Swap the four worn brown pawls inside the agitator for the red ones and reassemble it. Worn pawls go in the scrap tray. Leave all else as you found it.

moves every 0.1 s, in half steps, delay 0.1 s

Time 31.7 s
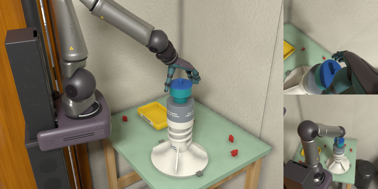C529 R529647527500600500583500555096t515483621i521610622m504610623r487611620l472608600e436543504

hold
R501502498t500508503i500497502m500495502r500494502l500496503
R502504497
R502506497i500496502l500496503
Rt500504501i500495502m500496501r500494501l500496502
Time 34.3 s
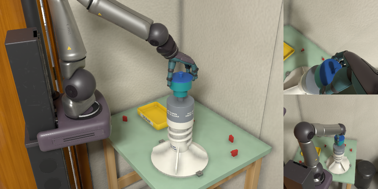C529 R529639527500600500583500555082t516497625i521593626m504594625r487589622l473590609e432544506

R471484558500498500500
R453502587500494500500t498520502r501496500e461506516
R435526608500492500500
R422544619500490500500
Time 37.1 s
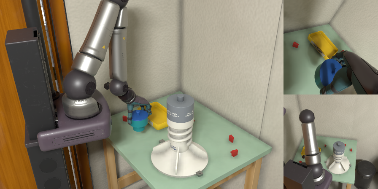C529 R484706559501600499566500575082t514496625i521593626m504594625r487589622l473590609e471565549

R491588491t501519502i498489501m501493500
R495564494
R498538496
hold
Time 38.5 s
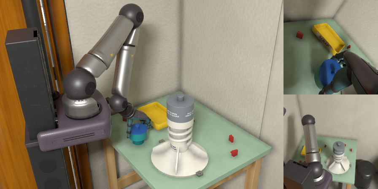C529 R483720558501600500566500575096t515489623i521603625m504604625r487601622l473597606e484588564

R498430496t500495497i500506497e457410454
R500428497t500502501i501502499e454406447
R500438497t501503502i501501499e457420450
R498460499t500502501l500501499e470448463
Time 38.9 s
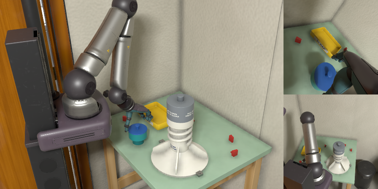C529 R483710558501600500566500575096t515482620i521608623m504612623r487612619l472608600e478576558

Ri500503498e484472478
Rt499500500
Rl499503498
R500498497
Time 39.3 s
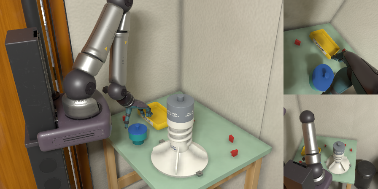C529 R483706558501600500566500575096t515483620i521607624m504612623r487612619l472607601e475570553

hold
hold
Rt500501500i501503498m500499500r500498500
Rt500502501i502502499m501498501r500479502l501492504
Rt500504502i502500500m502496502r501442487l503461508
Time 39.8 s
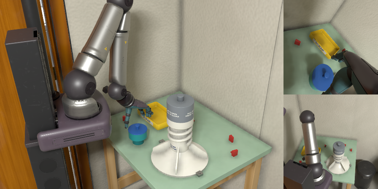C529 R483706558501600500566500575096t515483620i521607624m504611622r487610619l471609599e475570553

Ri502500500m502496502r502434462l507434487
Rt500503502m502496502r503453447l507440459
Rm501498501r501483460l504469455
Rr501498482l501494472
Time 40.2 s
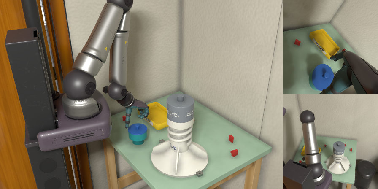C529 R483706558501600500566500575096t515486622i523604625m506607625r490540577l479539578e475570553

Rr500500495l500500493
R498496499t500506501i501495500m500494500l500501496
R501476498499500502500t500512501i501489500m500488500r500500499
R506452499495502504500t500512501m500488500
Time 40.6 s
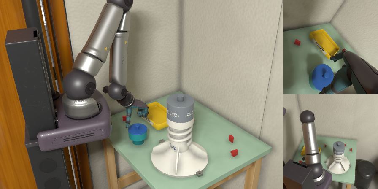C529 R483706558500600499566500575092t515492624i524597627m506601625r490540567l478539560e474569552

R520422500488504506500t500511501m500488500
R533398499483508507500i500492499m500488500
R551378497479510509500i500488500m500488500
R570362491475514511500t500504498i500487500m500488500
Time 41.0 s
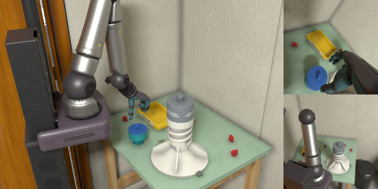C529 R486695558498600493567506574069t515504625i524588625m506587625r490540566l478539560e465556540

R586358480473516513500t500508499i500490500m500494500
R599358468473516513500t500510500i500495500m500495500
R607366451480516510500t500511500i500497500m500496500
R612376437487516508500t500504500i499497500r500500499
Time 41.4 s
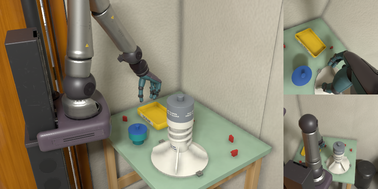C529 R499673555491598481572520566051t515512624i524576625m506578625r490540566l478539560e448545515

R613390419499516502500t499500500i500499500m500499500
R612406403508516496500t500502500i500498500m500499500
R604430390518516488500t501511499i500495499m500495499r500500498l501500498
R591454383527514483500t500501500i500501500m500499500r500500501l501500500
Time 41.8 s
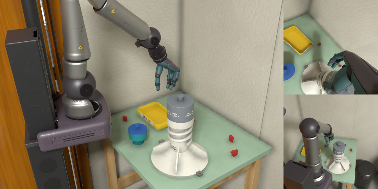C529 R517656543488597481578521559044t515515624i524574625m506575625r490540566l478539560e442544507

R570482393530512479500t500501500m500501500r500500501
R550506410528510478500l500500501
R530526438518508481500i500501500
R516538464
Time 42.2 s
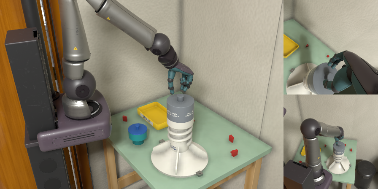C529 R528653528496600497583505556042t515518624i524575625m506575625r490540566l479539560e442544505

R507532483
R502522494
hold
hold
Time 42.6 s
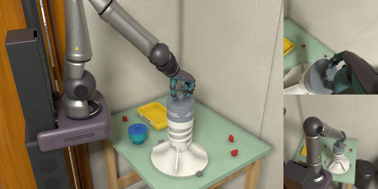C529 R530658525500600499584500555042t515518624i524575625m506575625r490540566l479539560e447544506

hold
hold
R497500500t500505500i500496500m500495500
R496502499
Rt500505500i500496500
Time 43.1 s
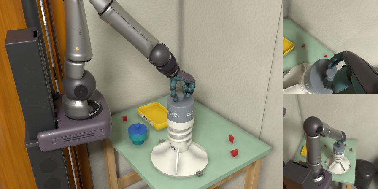C529 R530658525500600499584500555038t515520624i524573625m506573625r490540566l479539560e447544506

R498502499t500504500i500496500m500495500
R498502499t500504500i500496500
Rt500504500i500496500m500495500
Rt500501500i500496500m500495500
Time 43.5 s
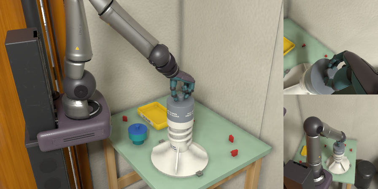C529 R530659525500600499584500555028t515525624i524568625m506567625r490540566l479539560e447544506

Rt500499500i500496500m500495500
Ri500496500m500495500
Ri500495500m500501500
Ri500495500
Rt500502500i500499500m500498500
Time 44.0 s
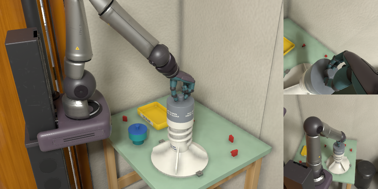C529 R530659526500600499584500555024t515524625i524563625m506564626r490540566l479539560e447544506

Rt501515496i499494498m500491497r500500498l500500499
Rt502523493i498490496m499487495r500500497l501500497
R498496499t502525492i498488496m499487495
R498492499t502526491i498488495m499487494r500500497l501501497
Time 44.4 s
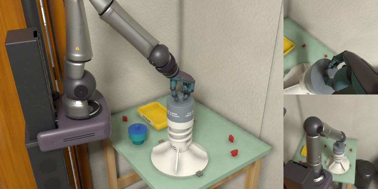C529 R530659526500600499584500555021t516527624i524562625m506563625r490540565l479539559e447544506

R498486499r500500497l501500497
R500480497t502529489i498486495m500485493
R500474497t503532487i497484494m500483492r500500497l500500498
R500470497t504535485i497483493m499482491l500500498
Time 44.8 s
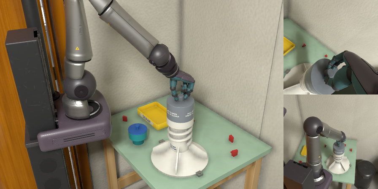C529 R530659526500600499584500555020t515528624i524562625m506563625r490540561l479539555e446544506

R498476499t503528489i497487495m499485493r500501497l500500498
R498478499t502526490m499486493l500501498
R498484499t503529489i497486495m500484493r500501498
Rt503533486i497484493m499482491l500501499
